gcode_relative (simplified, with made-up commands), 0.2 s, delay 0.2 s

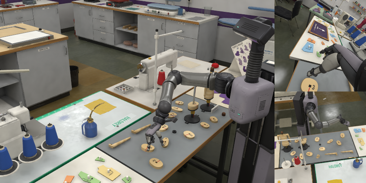R 541 -107 924, 0 36 -93, 100 0 0, 50, tips 13 -5 105, 13 79 107, 5 37 62, -8 34 55. Base. Camera 1183 894 1795, -43 -79 -43, -88 48 0

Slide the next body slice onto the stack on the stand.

G91 G1 X-14.3 Y-15.0 Z-34.7 A1.6 B0.0 C3.3 S50.2
